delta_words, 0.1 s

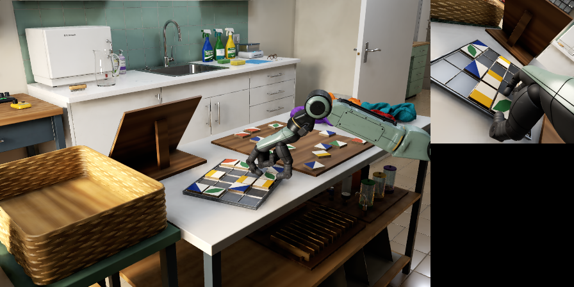R 151 477 1065, -4 100 -7, -89 0 45, 26, tips 23 25 129, 22 86 131, 8 54 76, -14 51 68. Base. Camera 488, -1 32 95, 100 2 0

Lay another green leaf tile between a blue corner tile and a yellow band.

R up 1 open 1t500499500i500501500m500499501r500499501 B500500500
